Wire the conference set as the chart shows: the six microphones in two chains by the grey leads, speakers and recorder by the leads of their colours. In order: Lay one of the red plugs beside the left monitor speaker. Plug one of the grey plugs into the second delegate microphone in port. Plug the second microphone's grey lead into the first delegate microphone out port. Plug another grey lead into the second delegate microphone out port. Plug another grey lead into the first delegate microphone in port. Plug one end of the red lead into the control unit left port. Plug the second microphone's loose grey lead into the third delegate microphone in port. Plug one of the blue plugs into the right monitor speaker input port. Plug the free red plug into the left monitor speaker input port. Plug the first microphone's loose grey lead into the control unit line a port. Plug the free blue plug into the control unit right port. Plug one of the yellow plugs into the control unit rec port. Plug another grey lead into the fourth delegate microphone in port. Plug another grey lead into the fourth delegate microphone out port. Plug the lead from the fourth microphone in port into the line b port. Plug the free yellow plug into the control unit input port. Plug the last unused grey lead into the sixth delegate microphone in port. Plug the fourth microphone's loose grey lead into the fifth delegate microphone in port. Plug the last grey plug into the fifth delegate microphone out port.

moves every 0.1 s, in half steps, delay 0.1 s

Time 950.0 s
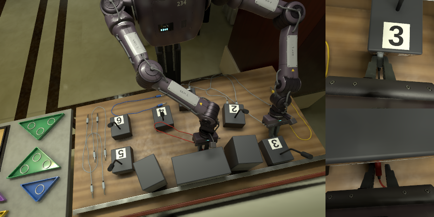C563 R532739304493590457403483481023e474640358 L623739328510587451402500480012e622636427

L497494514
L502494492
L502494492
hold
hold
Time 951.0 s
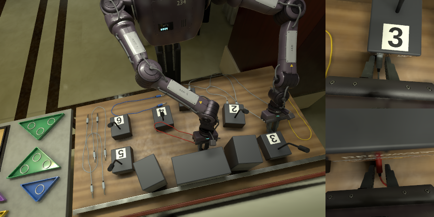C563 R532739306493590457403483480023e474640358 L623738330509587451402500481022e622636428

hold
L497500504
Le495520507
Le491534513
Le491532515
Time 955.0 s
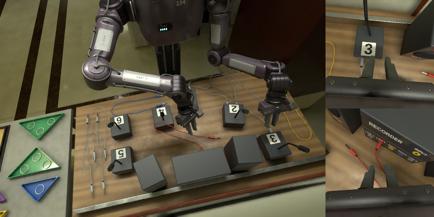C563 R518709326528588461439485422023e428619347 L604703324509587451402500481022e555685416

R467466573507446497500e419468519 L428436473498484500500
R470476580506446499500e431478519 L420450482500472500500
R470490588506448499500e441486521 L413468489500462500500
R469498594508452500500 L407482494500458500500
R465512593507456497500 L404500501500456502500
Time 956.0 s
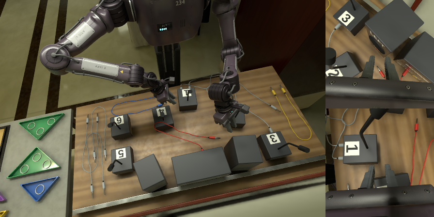C563 R495713370553585503515493401023e391619365 L558702321540586469438500421022e573681414

R437552553502478490500e437536573 L450584517500454502500
R433556542501482494500e451524564 L454588515500454502500
R429558529502486500500e468514547 L458590516500454502500
R430558515505490507500e484516531 L460586517500456502500
R441550500506494513500 L469572514500464502500
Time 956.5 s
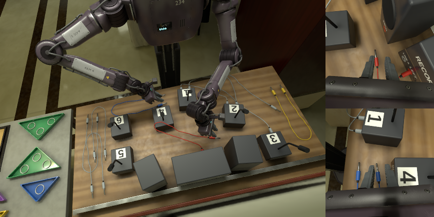C563 R477728379554583514530496405023e379626381 L546726325549586490478501402022e568678407

R454536493503496517500 L478552510500474502500
R477518493502498511500 L489526506500486502500
R494504499501500504500 L497506504
hold
R504498503 L501498504
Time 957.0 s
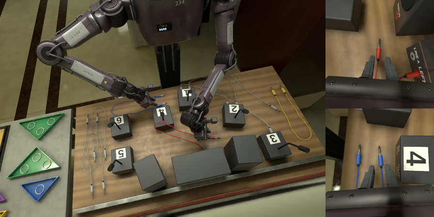C563 R470733378548586516532500405023e379626380 L543733326550587496491500400022e563678405

hold
hold
R504500501
R505500503
R505500503
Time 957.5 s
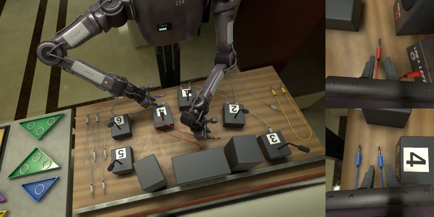C563 R471733378548586516532500405023e380627380 L542733326549587496491500400022e563678405

R504498503
hold
hold
R508512502 L508514502
R516528503500498500500 L516528503
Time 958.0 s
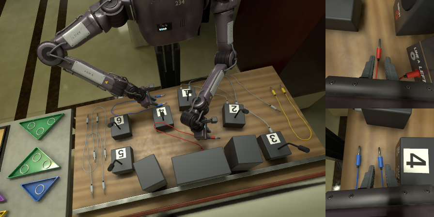C563 R472734378548586516532500405023e380627379 L543734326549587496491500400022e563678405

R519540506500496500500 L522542502498500500500
R520546504500496502494 L520548502498500500494
R513536505 L514538503
R507522504498500500500 L508522502
R502510502 L504508503
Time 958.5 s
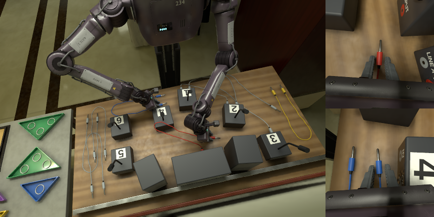C563 R476744379547587517534500406023e386634373 L547745326550587495491500400018e564678405

hold
hold
R502500500500500500483 L502500502500500500484
hold
hold
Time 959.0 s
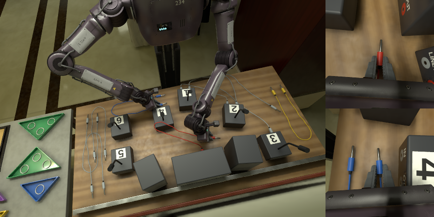C563 R475745379547586517534500406012e386634373 L547745326550587495491500400013e564678405

hold
hold
hold
R491478502498508500500 L508482502502506500500
R481454502494518499500 L512466502506514499500
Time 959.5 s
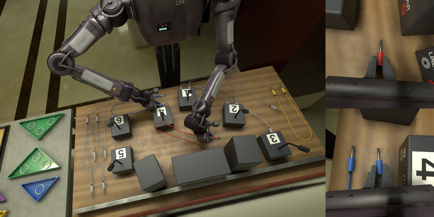C563 R475743379548587516532499405012e385633375 L547744326550587495489500401013e565678406

R469432494488530498500 L514460503513528496500
R460424478484540497500 L515464507520542494500
R460436445480546498500 L519468506522548492500
R465454418480550500500 L524472505522548490500
R473474399482552500500 L529482506523550488500
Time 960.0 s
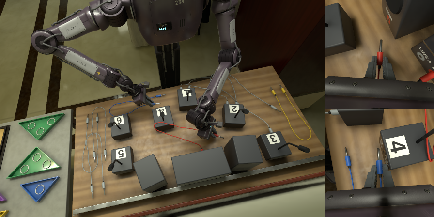C563 R464726368549586484495484401012e371622395 L552734327552585490454519413013e570678408

R477486391485552503500 L533488507521550486500
R483496393489550504500 L539494510518548483500
R488502396491552502500e522512449 L541498510516548481500
R492508396493552503500 L538500512516550481500
R492512396495552503500 L538500512514550478500
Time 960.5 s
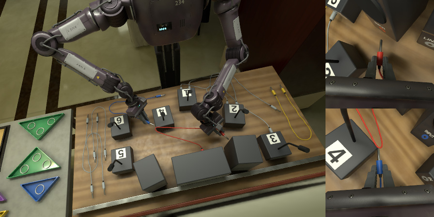C563 R460726337531584455449475418012e375624386 L561733329558579479425541448013e581676411

R493520401498552502500 L535502507511550478500
R493526403500552500500 L534506503509550477500
R492532407500550502500e560532432 L531512500507550477500
R491536413498546502500e565532440 L529516500504546478500e547432456
R492534429498536502500 L529520496503532484500
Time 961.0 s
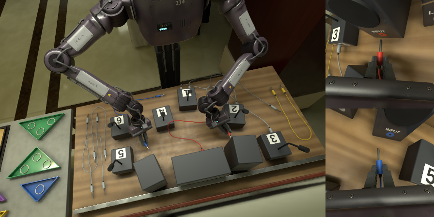C563 R458734310506583445418473450012e390633369 L569736329559568456422561490013e597662406

R494528450500526502500 L528522491502516490500
R496516477500514502500 L517516497501506496500
L506504501
hold
hold
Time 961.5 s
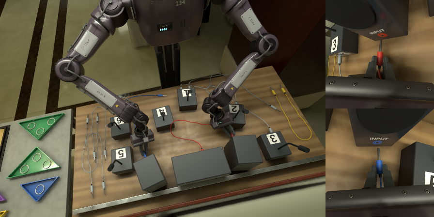C563 R457738303498583445412472461012e396637366 L574739328558566452424565496013e599657402

hold
hold
R500498500
R498498500
R498498502
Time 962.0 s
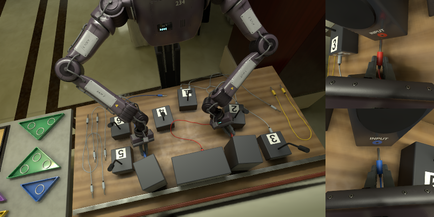C563 R456738303498583445412472461012e396637366 L574739328558566452424565496013e599657402

hold
hold
hold
R507498493 L500500492
R511500484 L502500482502500502500
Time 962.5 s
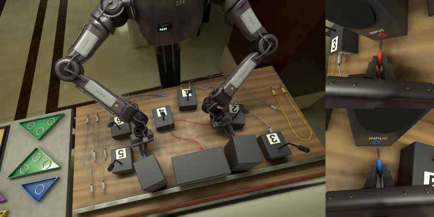C563 R457738303499583445412472461012e396637365 L573739327558566452424565496013e598657402

R512500480 L503498476
R511498478 L503498476
R513498476 L502498472
R514498472498504500500 L502498468498498500500
R516498473498526498500e543518478 L502496462498484500500
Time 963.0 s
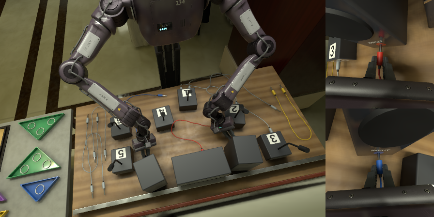C563 R460739297498583445412472461012e401639363 L574739320558567454423564496013e595657399

R518496471498544498500e560528475 L500496459498472500500
R515496464498534500500 L503496462496478499500
R508496459 L511496453
R504496458 L518496451
R502498460 L519496455494498499500
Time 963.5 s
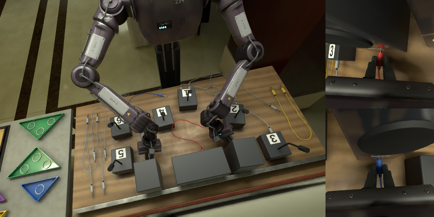C563 R464739292488585448406473479012e411643359 L572739314563568463424564487014e584661394

R499496465494504501500
L520496471
hold
L522496472
R500496471 L520496473
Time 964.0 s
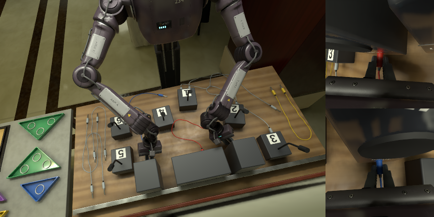C563 R464739291487585448406473479012e412644358 L572739313564568464424564487013e583662394

R501496476 L513496476
R504496480 L506496479
R505496474 L507496473
R506496469 L510496469
L514496470
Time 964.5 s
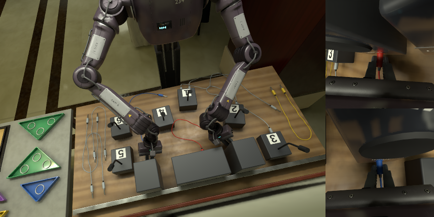C563 R464739291486584448406472480012e413644358 L571739312564568464425564486013e582662393

hold
hold
R503496484495500497510 L511496486494502499510
R500496498 L508496500
R500496500494500499500 L508496502
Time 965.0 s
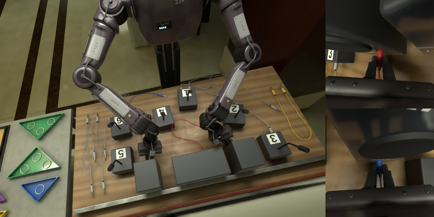C563 R464739291487584448406473480012e411644359 L571739312564568464425564485015e583662394

R500496500
hold
R498496508 L498492510
R499484516 L485480522
R499474526500498500500e485486501 L474466538
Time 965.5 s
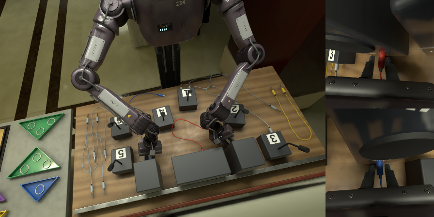C563 R464738292487583446406473481022e409643359 L571738314564567462425564485023e585662396

R499468545500484498500e464474509 L473448554499496506500
R498468563501470496500e436466524 L479432565498492512500
R495476575502462492500e429466537 L488424569495486515500
R497484579504458493500e433466542 L496420571495482517500
R496492581504456493500e440470545 L500422569495482517500
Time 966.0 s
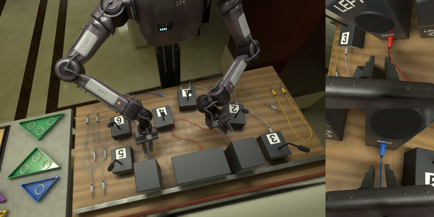C563 R463731309505584446413477456022e393634367 L566719330559573466420555476023e587674415

R497494579504456493500 L504424570495482517500
R496496581505456495500 L514428572493482517500e464540580
R498494583505456495500 L528436575493480517500
R498494583505454493500 L549454571493480517500
R495496585507454495500 L570474567493482517500
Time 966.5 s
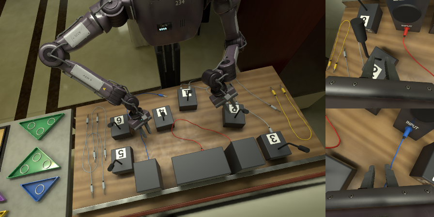C563 R461729331531585458438485423022e379627382 L571701349552580470417538459023e580684440

R497494585507454495500 L584494558491482516500
R497494585507454495500 L591510547491482516500
R497496585509454498500 L592518539491482516500
R499494586509454498500 L593520537489482516500
R501494586509452498500 L593524537487482516500
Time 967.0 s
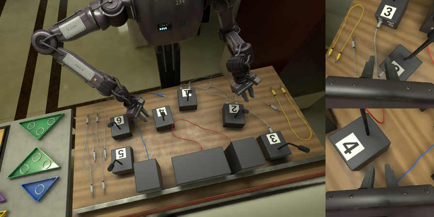C563 R461728354548586482477492403022e372623393 L596704362543585470421520443023e573684461

R505494587508452500500 L591530534487482516500
R516496585508452502500 L588540530487482514500
R524500582508456502500e511506476 L587548525487484514500
R527508579506470501500e511508476 L584558521489486512500e491504492
R522516576504484501500 L578564516492490509500e524496503
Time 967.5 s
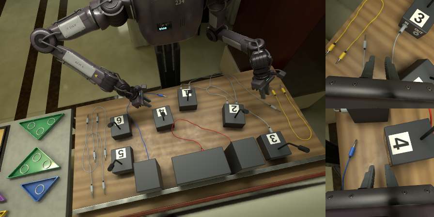C563 R465728377549587508517499401022e373623391 L620716369536587466429503430023e561686463

R517520577 L575568513495494503500e542490514
R516520573500498500500 L569570514e548486516
R511516557 L557560511e543488509
R508512540 L542544506e531492500
R504506519 L522524502e516496499
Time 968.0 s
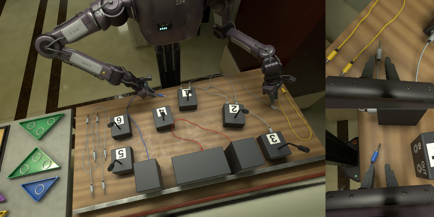C563 R469733393549587510520500402022e374627390 L637733372536587466431500428023e571683466

hold
hold
hold
hold
hold
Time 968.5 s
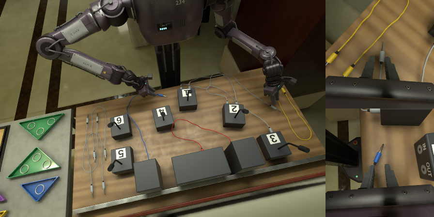C563 R469733394549587510520500402022e374627390 L638734372536587466431500428023e571683466

R503504505500510500500 L500504500
R509508506500520500500 L499512496500502500500
R515512509500528500500 L499520494
R516516509500532500500 L502528492500502500500
R516518511500536500500 L502530490
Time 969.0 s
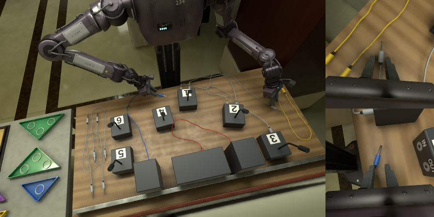C563 R472736395550587501501500400022e375630389 L638738371536587465430500429023e573683466

R516518509498536500500e507536505 L502530492498502500500
R515520509498534500500e512540502 L501524496
R511524508500532500494 L500516500500500500494
R509528504500520500500 L502510500
R510528502 L500508500
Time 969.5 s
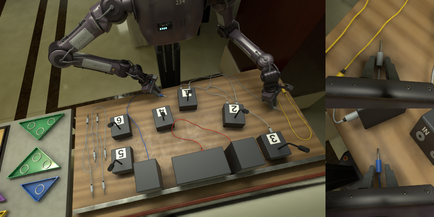C563 R475743397548587486472500404022e379641389 L638744369536587465429500429023e575682465

R506516501 L500504500
hold
R500502502
R500502502500500500484 L500500502500500500483
hold
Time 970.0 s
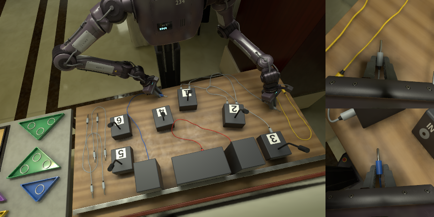C563 R476744397548587486472500404013e380642388 L638745369536587465429500429013e575682465

hold
hold
hold
hold
L491476502498500502500
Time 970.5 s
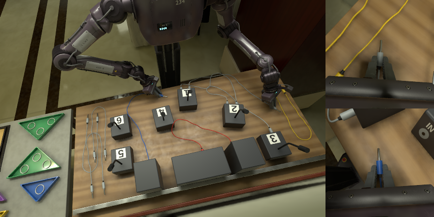C563 R476744397548587486471500404013e380643388 L638745369536587465429500429012e575682465

L479450504495500505500
L455434511495506505500
L429434517497512505500
L413446519501518506500
L402462521503524507500
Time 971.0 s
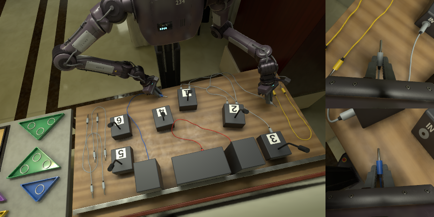C563 R476744397548587485471500404013e380643388 L624730372528587460424495435012e563684468

L396474522503526505500e451498521
L394480522503526505500e458492528
L392484521503528505500e460490529
L390488519503528505500
L389492515501526504500
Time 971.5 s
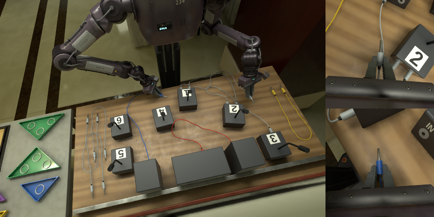C563 R476744397548586486471500404013e380643388 L595724377515589457410493456012e551682476

L391494507499524504500
L394496487497520504500
L400496468497516504500
L413496446497510504500
L425498428497506504500
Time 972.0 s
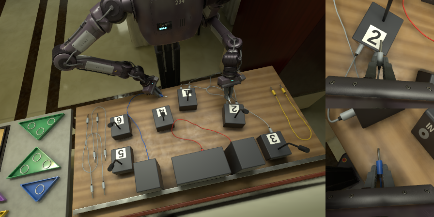C563 R476744397548586485471500404013e380643388 L567723371505589454405490472012e554678483

L437502418
L446504412498502502500
L451510409
L453514407498502502500
L457522408496504501500
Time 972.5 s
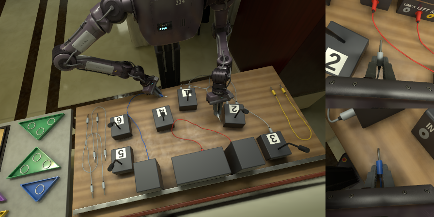C563 R476744397548587486471500404013e380643388 L552725346503589454404489474012e568686459

L461530411496504499500
L464538413496504499500
L468542416494506499500
L473540429494506499500
L480532447496506499500
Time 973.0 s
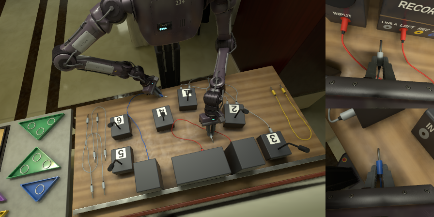C563 R476744397548586486472500404013e380643388 L543736323502587450403490478012e570687436

L487516473
L495504495498502502500
hold
hold
hold
